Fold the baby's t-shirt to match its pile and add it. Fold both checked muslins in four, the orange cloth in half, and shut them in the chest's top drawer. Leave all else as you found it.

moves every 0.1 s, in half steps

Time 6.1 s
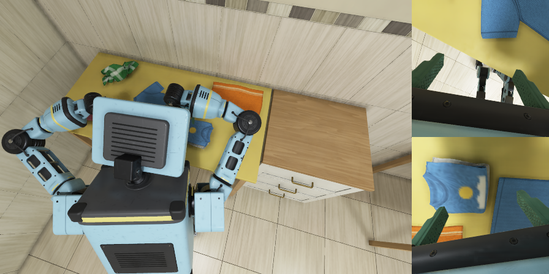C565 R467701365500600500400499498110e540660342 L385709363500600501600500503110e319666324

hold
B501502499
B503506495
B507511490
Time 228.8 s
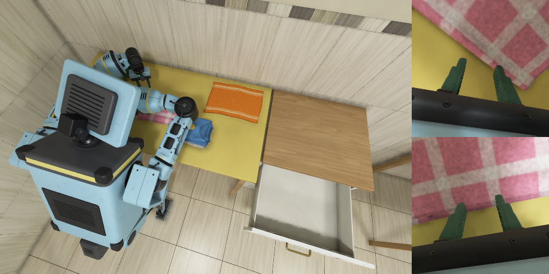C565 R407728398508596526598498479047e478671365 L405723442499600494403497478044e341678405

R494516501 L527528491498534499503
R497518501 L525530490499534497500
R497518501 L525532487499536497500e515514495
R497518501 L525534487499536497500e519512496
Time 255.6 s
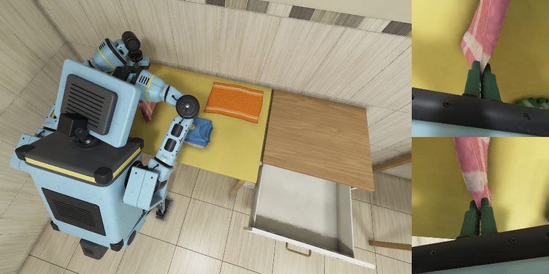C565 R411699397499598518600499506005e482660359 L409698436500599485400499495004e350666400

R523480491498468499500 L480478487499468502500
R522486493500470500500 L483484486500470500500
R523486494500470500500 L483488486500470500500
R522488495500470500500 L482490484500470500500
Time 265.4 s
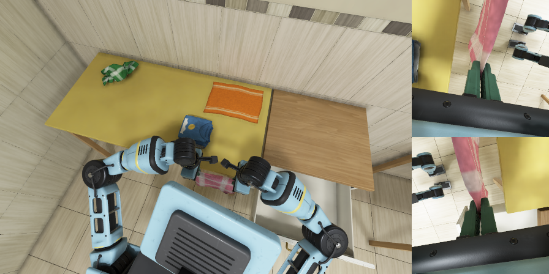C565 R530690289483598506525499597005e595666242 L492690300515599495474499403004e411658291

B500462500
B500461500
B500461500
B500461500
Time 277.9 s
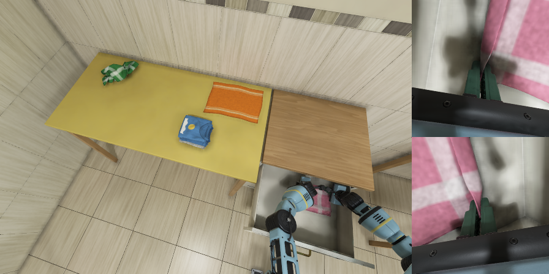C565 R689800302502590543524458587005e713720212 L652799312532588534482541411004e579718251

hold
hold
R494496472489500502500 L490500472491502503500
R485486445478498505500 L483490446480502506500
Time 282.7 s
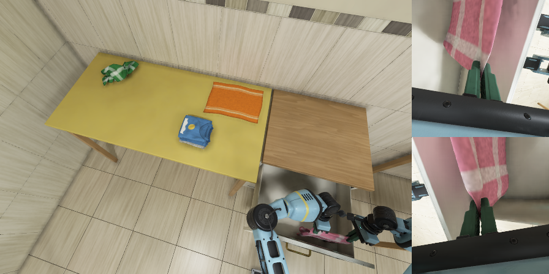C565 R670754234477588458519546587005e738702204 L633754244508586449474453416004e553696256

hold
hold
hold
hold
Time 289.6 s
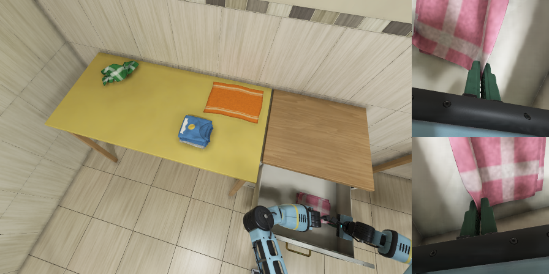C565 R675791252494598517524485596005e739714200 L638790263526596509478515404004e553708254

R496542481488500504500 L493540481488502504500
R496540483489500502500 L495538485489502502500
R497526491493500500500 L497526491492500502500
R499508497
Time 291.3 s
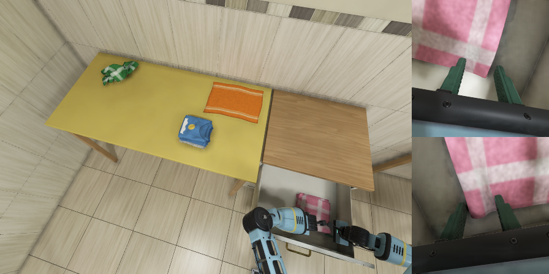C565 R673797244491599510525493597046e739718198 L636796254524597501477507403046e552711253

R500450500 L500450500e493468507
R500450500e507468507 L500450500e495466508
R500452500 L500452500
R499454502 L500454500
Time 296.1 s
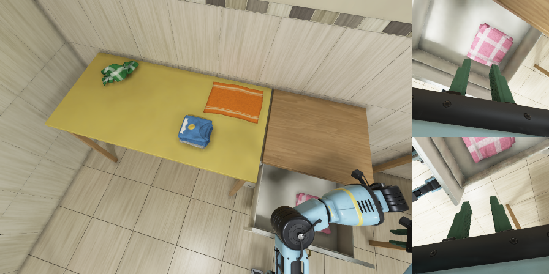C565 R683707239500600500547500588031e745670197 L639699276504599514600496501031e563653249

R510478492500514500500e508478484 L499492502498468496500
R511478490500514500500e506472483 L501494503499468497500
R509480489500514500500e505476484 L499494502500468496500
R509482489500512500500e505478484 L499494502499468494500
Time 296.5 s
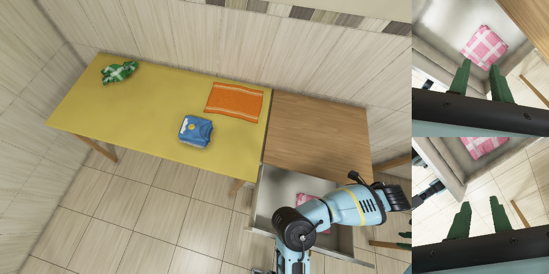C565 R686702236500600500557500582031e746665193 L639698277504599514597493525031e563652248

R509484489500512500500e505480484 L498498503498468496500
R509482489500514500500 L499496502499468497500
R509484489500514500500 L500496500499468497500
R509486489500514500500 L497498501499468494500
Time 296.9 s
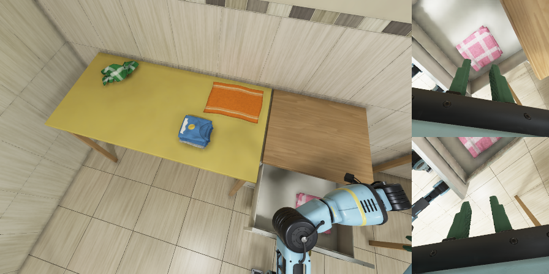C565 R688698234500600500565500576031e748662190 L639697277503599513587490548031e563651248

R510488488500514500500 L497500501499468494500e496490495
R509490489500512500500 L497500501499470497500
R505494492 L500498500498482499500
R502498497498502499500
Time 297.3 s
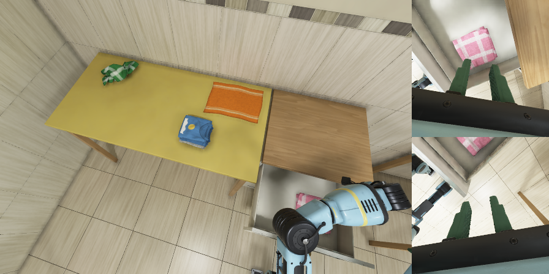C565 R689697232500600500570500572031e749661188 L638697277504599513577489563031e563649247

hold
R499500502500500500500
hold
B500501500
B500503500
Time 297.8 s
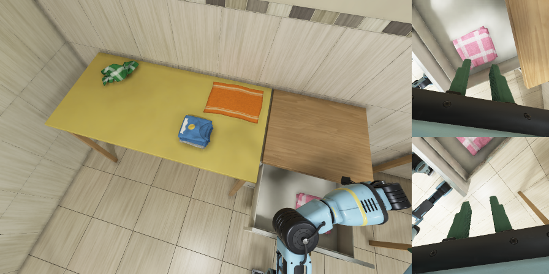C565 R689697232500600500570500571031e749661188 L638697277504599513577489562031e563649247

B500505500
B500507500
B500509500
B500511500
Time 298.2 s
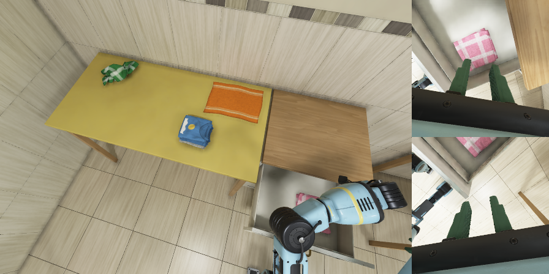C565 R686697233500600500570500572031e746661189 L635697278504599513577489562031e560649248

B500513500
B500515500
B500517500
B500518500
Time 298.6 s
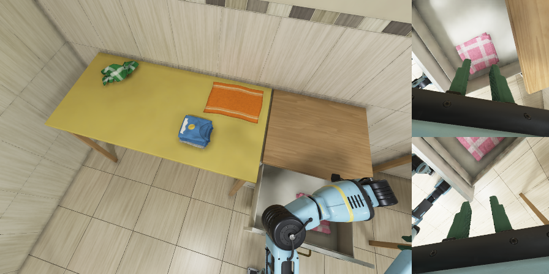C565 R680697235500600500570500572031e740661191 L629697280504599513577489562031e554649250

B499520500
B499522500
B500524500
B500526500
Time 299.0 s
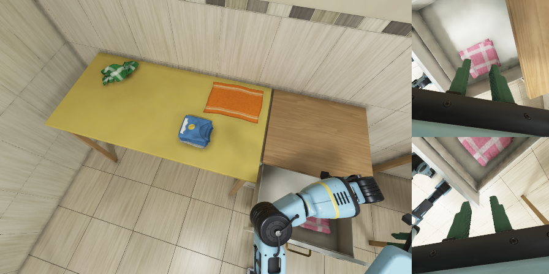C565 R671697237500600500570500572031e731661193 L620697282504599513577489562031e545649252

B500527500
B500528500
B500530500
B499531500
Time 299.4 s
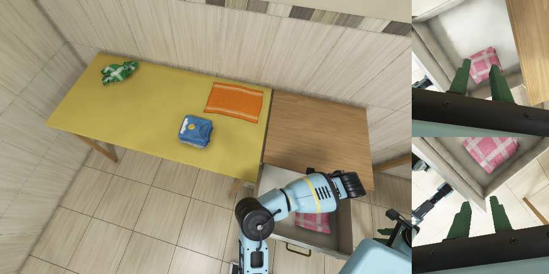C565 R659697240500600500570500572031e719661196 L608697286504599513577489562031e533649256

B499532500
B500533500
B500535500
B500536500
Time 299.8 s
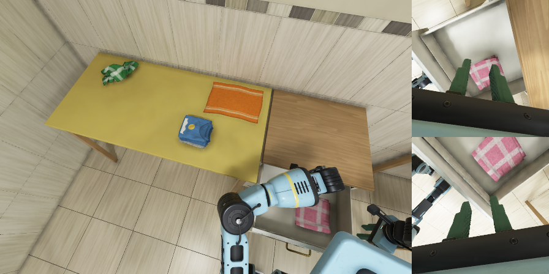C565 R645697244500600500570500572031e705661200 L594697290503599513577489562031e518649259

B500536500
B500537500
B499538500
B499539500
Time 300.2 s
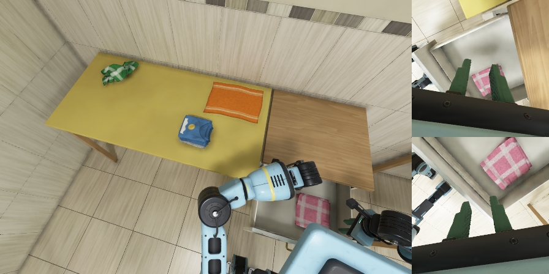C565 R629697249500600500570500572031e689661205 L578697294504599513577489562031e503649264

B500539500
B500539500
B500540500
B499540500
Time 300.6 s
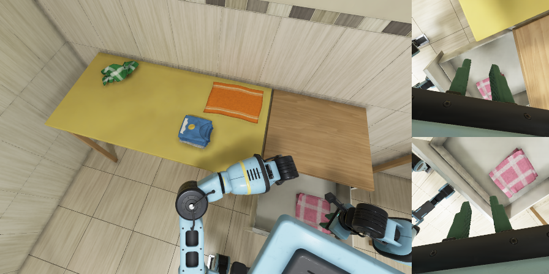C565 R612697254500600500570500571031e672661209 L561697299504599513577489562031e486649269

B499540500
B500540500
B500540500
B500540500
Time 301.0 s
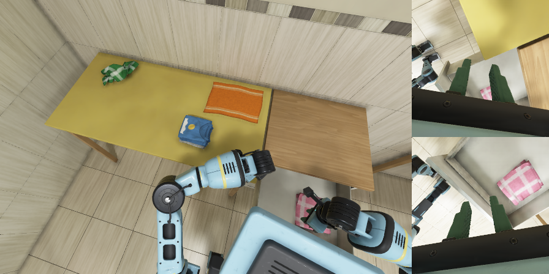C565 R595697258500600500570500572031e655661214 L544697303504599513577489562031e469649273

B499540500
B499539500
B500539500
B500538500
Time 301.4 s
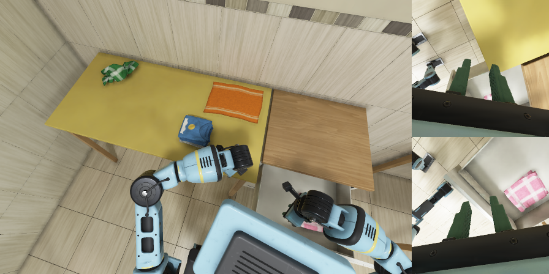C565 R578697263500600500570500572031e638661219 L527697308504599513577489562031e452649278

B500537500
B500536500
B499535500
B499534500
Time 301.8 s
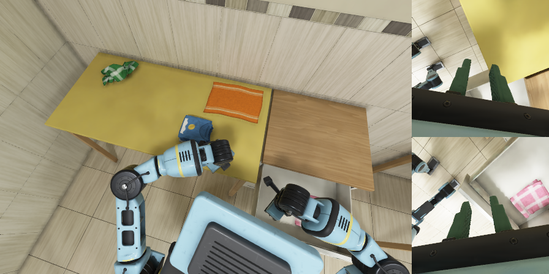C565 R563697267500600500570500572031e622661223 L512697312504599513577489562031e436649282

B500534500
B500533500
B500531500
B500529500
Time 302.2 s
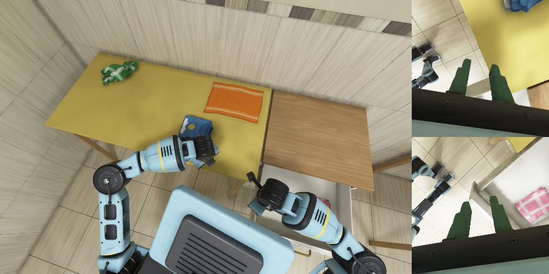C565 R548697271500600500570500572031e609661227 L497697316504599513577489562031e422649286

B499529500
B499527500
B500525500
B500524500
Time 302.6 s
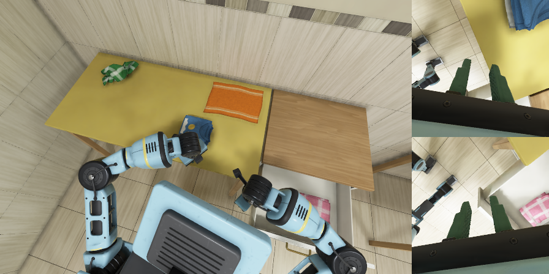C565 R537697274500600500570500572031e597661230 L486697319504599513577489562031e411649289

B500522500
B500520500
B500519500
B500517500
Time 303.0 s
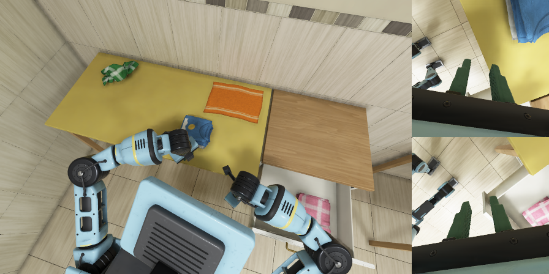C565 R528697277500600500570500572031e588661233 L477697322504599513577489562031e402649292

B500515500
B500513500
B500511500
B500509500
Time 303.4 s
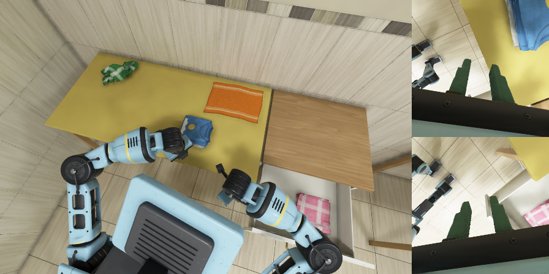C565 R522697278500600500570500572031e582661234 L471697323504599513577489562031e396649293

B499507500
B499505500
hold
B501501500
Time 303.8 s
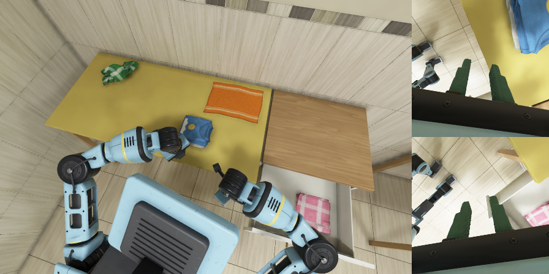C565 R520697279500600500570500572031e580661235 L469697324504599513577489562031e394649294

B501502500
B502504500
B504506500
B505508500
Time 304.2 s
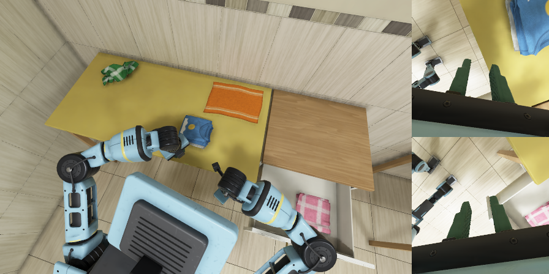C565 R519697280500600500570500572031e579661236 L468696325504599513577489562031e393649295

B506511500
B508513500
B510515500
B511517500
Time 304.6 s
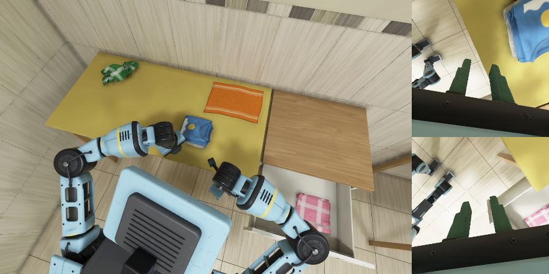C565 R515697285500600500570500572031e575661241 L464696330504599513577489562031e389649300

B511519500
B513521500
B514523500
B515525500
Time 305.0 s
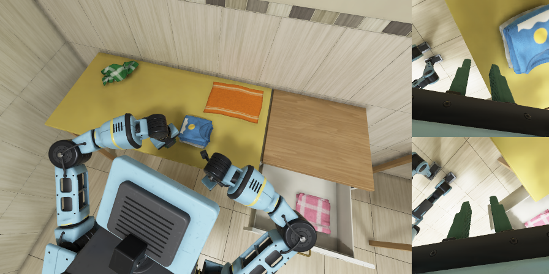C565 R507697293500600500570500572031e567661249 L457697338504599513577489562031e381649308

B516527500
B517528500
B518530500
B520532500
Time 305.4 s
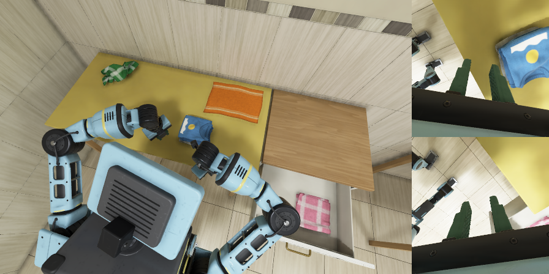C565 R498697303500600500570500572031e558661259 L447697348504599513577489562031e371649318

B521533500
B521534500
B521535500
B522536500
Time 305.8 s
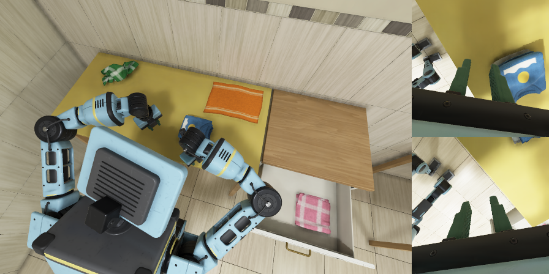C565 R486697316500600500570500572031e546661272 L435697361504599513577489562031e360649331

B523538500
B523538500
B524539500
B524539500
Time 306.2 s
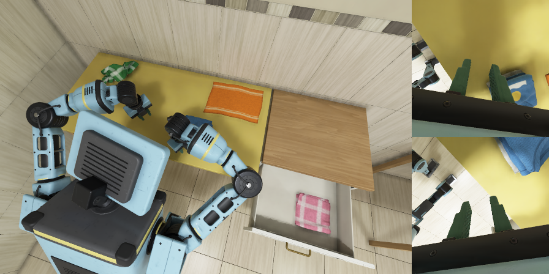C565 R472697331500600500570500572031e532661287 L421697376504599513577489562031e346649346

B524539500
B525540500
B525540500
B524540500
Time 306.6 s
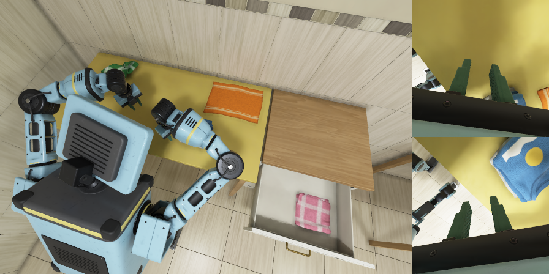C565 R459697346500600500570500572031e519661302 L408697391504599513577489562031e332649361

B524540500
B524540500
B524539500
B524538500
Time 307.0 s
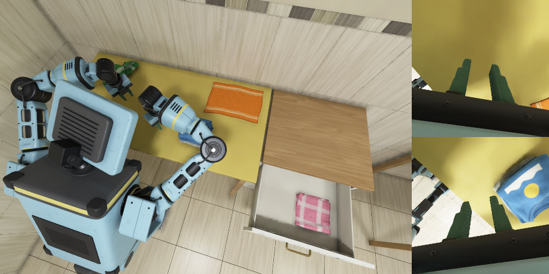C565 R445697361500600500570500572031e505661317 L394697406504599513577489562031e318649376

B523537500
B523537500
B522536500
B521535500
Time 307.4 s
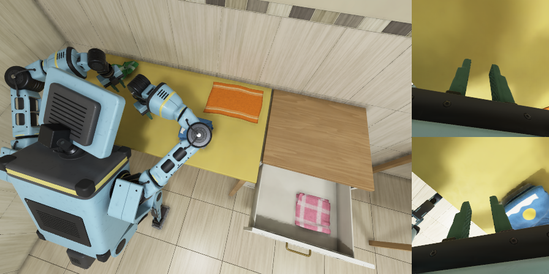C565 R432697375500600500570500572031e492661331 L381697421504599513577489562031e306649390

B520533500
B520532499
B519531499
B518530500
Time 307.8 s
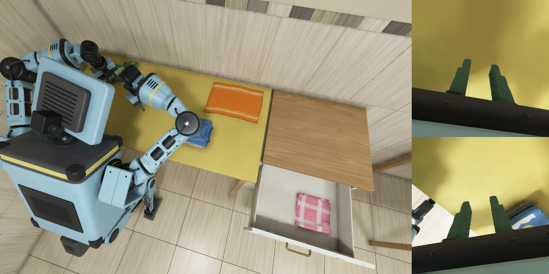C565 R421697388500600500570500571031e480661343 L370697433504599513578489562031e295649403

B517528501
B516526500
B515524500
B514522500
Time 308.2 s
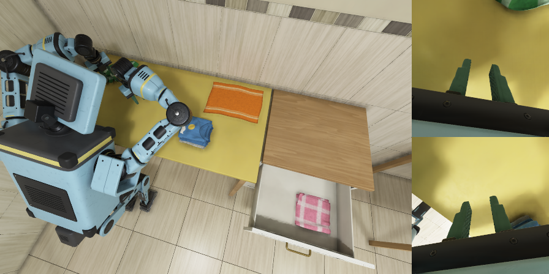C565 R411697398500600500570500571031e471661354 L360697443504599513577489562031e285649413

B512520500
B511518500
B510516500
B509514500
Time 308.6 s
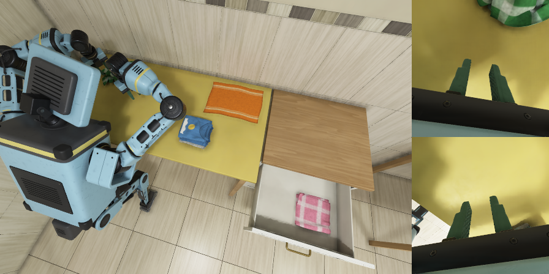C565 R405697405500600500570500571031e465661361 L354697450504599513577489562031e279649420

B507512500
B506509500
B504507500
B503505500
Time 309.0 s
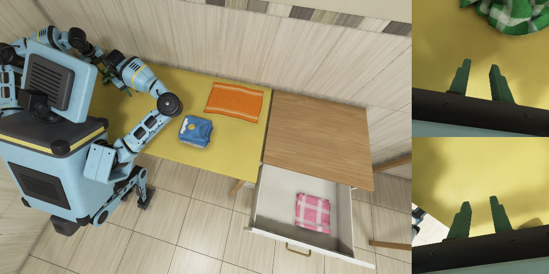C565 R401697409500600500570500571031e461661364 L350697454504599513577489562031e275649424

hold
hold
hold
R494502513 L483504504499514502503
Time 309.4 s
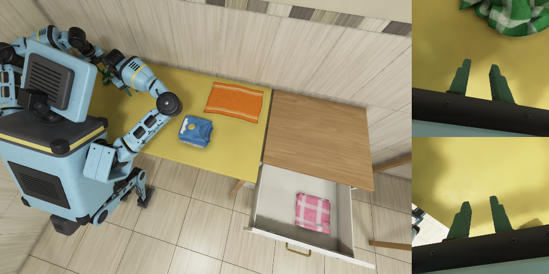C565 R401697409500600500570500571031e461661365 L350697454504599513577489562031e275649424

R486504529503500499500 L465510510501528503505
R481506537 L457520515500534504500
R483506534503500499500 L460526514500534504503
R484508532504500498500 L464532512500534504500
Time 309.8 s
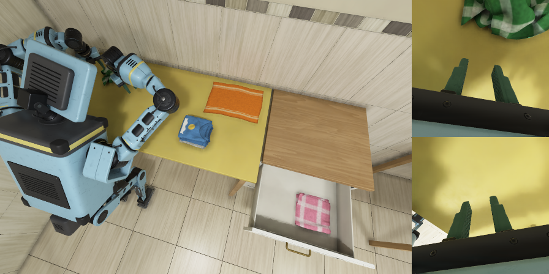C565 R398698416501600501570499571031e457661370 L342701457503599512590492542039e267653426

R484506532 L464536512500534504503
R483506534503502499500 L464542515500534504500e469522504
R483506534504500500500 L464546515500534504503e472522503
R485506533504500500500 L467550514498532503500e471530505
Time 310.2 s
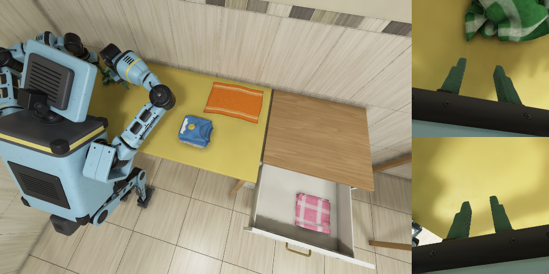C565 R394699423501600504570496571031e452661375 L334709460503599511598495518045e260659427

R485504533503500499500 L467556514498532503503e471534505
R483504534504500498500 L471564519498532503500e478532505
R484506532 L473570520498528503500
R491504518 L484546514499516502500
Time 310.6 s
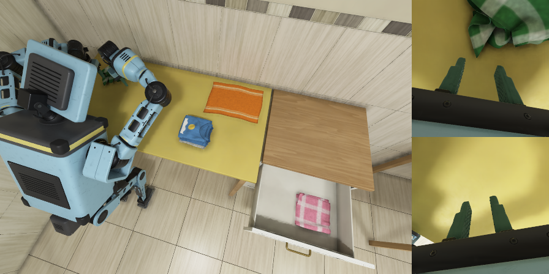C565 R390700431502600506570494571031e447661379 L327723464503600508600498494048e256666428

R497502505502500501500 L495516504500506500500
hold
hold
hold
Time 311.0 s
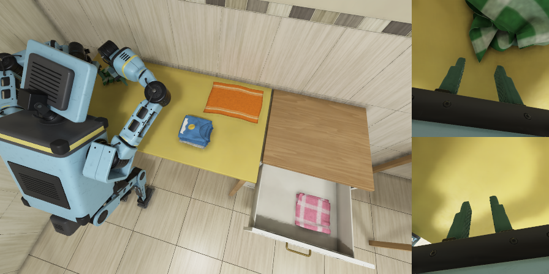C565 R390700431502600507570494571031e446662379 L327725465503600508600498491048e255668428

hold
L502514501499494502497
L502530504497488501495
L504536505496486500500
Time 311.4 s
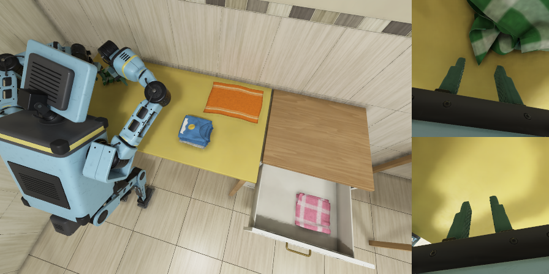C565 R390700431502600507570494571031e446662379 L327730465502600507600498497048e256669429

L502534504496486500500
L501534503497490501500
L501536503499494502497
L501536503500498500500
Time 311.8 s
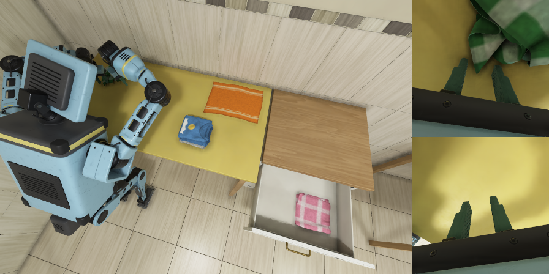C565 R390700431502600507570494571031e446662379 L327737466501600505600499504040e257673430

L500532500
L498520499
Le498498499
hold
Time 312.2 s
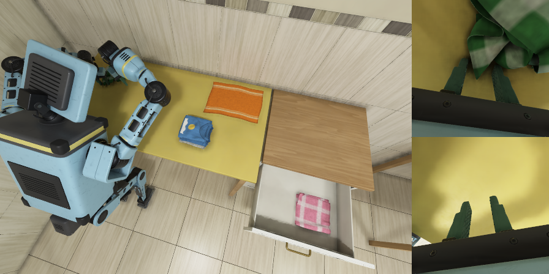C565 R390700431502600507570494571031e446662379 L327740466501600505600498504040e257675430

L500502500500500500490
hold
hold
hold
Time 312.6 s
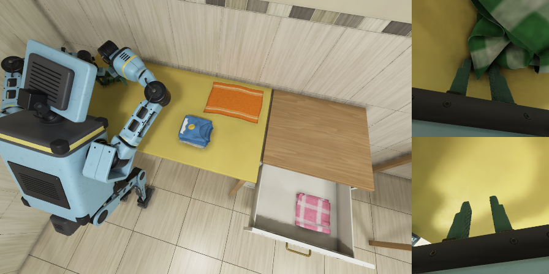C565 R390700431502600507570494571031e446662379 L327740466501600505600499504030e257674430

L502502501500500500490
hold
L503502499
L503502499498500499493
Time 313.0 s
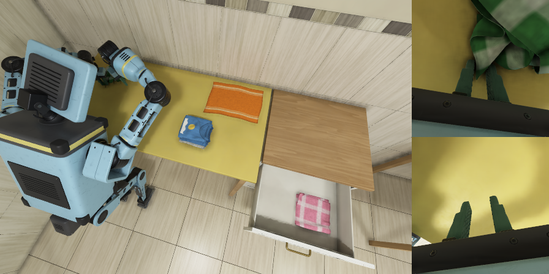C565 R390700431502600507570494571031e446662379 L327740466501600505600499504014e258674430

hold
hold
L500502500501500498500
L500502500501500498493
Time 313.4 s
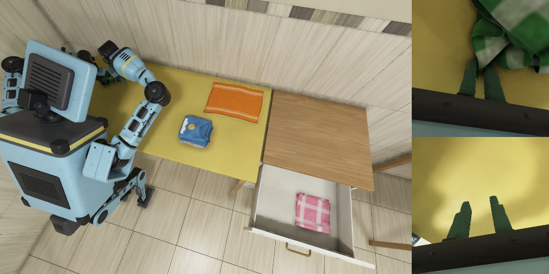C565 R390700431502600507570494571031e446662379 L327740466501600505600498504007e258674430

L502502501500500500493
L503502499500500500495
hold
hold
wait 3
